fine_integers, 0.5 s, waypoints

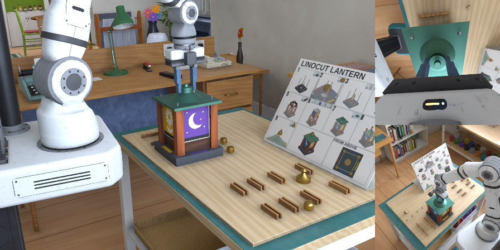R 429 130 1044, 0 0 -100, 99 11 0, 39. Base. Camera -30 -1060 1368, 34 88 -33, 93 -37 -3
42916,13006,104385,20985,23362,26,3927,0,0,0

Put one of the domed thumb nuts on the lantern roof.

42918,13006,104951,20980,23360,37,5228,0,1,0
